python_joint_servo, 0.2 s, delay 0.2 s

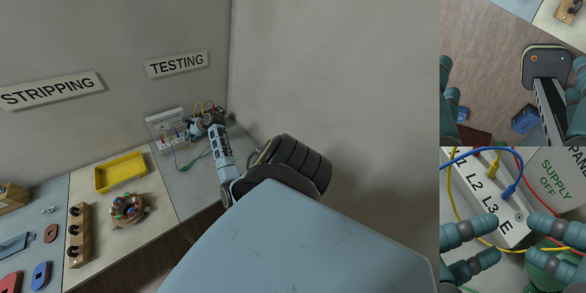R joints 13 1 39 100 26 -74 13, 547 -445 134, 76 3 -64, 40 -81 43, 22, tips 19 -19 109, 19 19 109, -19 19 109, -19 -19 109. L joints 95 64 -86 101 -86 98 -53, 474 309 291, 0 0 -100, 0 -100 0, 112, tips 19 66 131, 19 -66 131, -19 -66 131, -19 66 131. Torso joints 786. Base. Head -57 49. Camera 96 -65 663, 36 -55 -76, -84 -55 0
right.servo_j([0.234, 0.023, 0.689, 1.747, 0.451, -1.288, 0.226])
right.gripper.move(0.022)
right.move_thumb(0.019, -0.019, 0.109)
right.move_index(0.019, 0.019, 0.109)
right.move_middle(-0.019, 0.019, 0.109)
right.move_ring(-0.019, -0.019, 0.109)
left.servo_j([1.665, 1.114, -1.509, 1.762, -1.501, 1.705, -0.917])
left.gripper.move(0.112)
left.move_thumb(0.019, 0.066, 0.131)
left.move_index(0.019, -0.066, 0.131)
left.move_middle(-0.019, -0.066, 0.131)
left.move_ring(-0.019, 0.066, 0.131)
torso.move(0.786)
base.move(0.000, 0.000, 0.000)
head.move(-0.992, 0.858)

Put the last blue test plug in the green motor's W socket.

right.servo_j([0.191, 0.180, 0.614, 1.749, 0.421, -1.501, 0.116])
right.move_index(0.019, 0.020, 0.109)
right.move_middle(-0.019, 0.020, 0.109)
